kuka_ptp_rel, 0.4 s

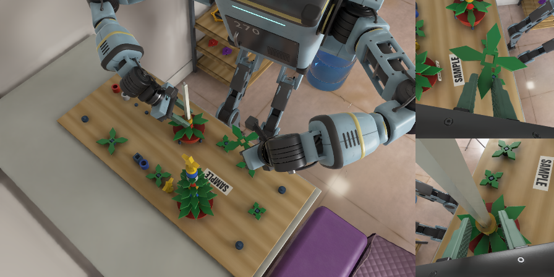R joints 116 44 -107 104 -51 51 -71, 442 -89 112, -25 65 -72, 94 34 -1, 43. L joints 129 42 -103 89 130 -79 98, 505 164 215, -27 -45 -85, -84 54 -1, 22. Torso joints 409. Base. Camera 924 278 1007, -43 -26 -86, -51 86 -1

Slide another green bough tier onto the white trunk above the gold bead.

R: PTP_REL {A1 1.32, A2 1.52, A3 0.73, A4 -0.62, A5 1.32, A6 2.09, A7 -0.17}
L: PTP_REL {A1 5.88, A2 -6.71, A3 1.67, A4 1.90, A5 2.07, A6 5.97, A7 18.14}
L: GRIP(11.4)
SET_torso({t1 1.0})
